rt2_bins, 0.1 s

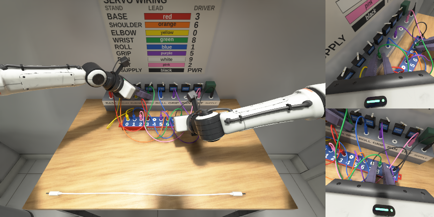R 535 -83 851, 70 13 -71, 18 -98 0, 19. L 638 76 897, 47 -52 -71, -74 -67 0, 19. Base. Head 0 46. Camera 151 0 1306, 70 0 -72, 0 -100 0

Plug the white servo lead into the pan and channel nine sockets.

0 124 127 133 128 128 128 218 126 131 133 128 128 128 218 128 128 128 128 128
